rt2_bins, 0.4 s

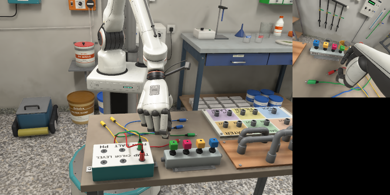R 602 313 49, 4 24 -97, 99 -13 1, 6, tips 24 47 154, 25 86 157, 9 61 105, -14 57 94, -30 56 85. Base. Camera 1348 288 547, -90 -7 -43, -9 100 3

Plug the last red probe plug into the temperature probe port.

0 124 120 125 135 127 183 245 128 128 128 128 128 128 128 128 128 128 128 128 128 128 128 128 128 128
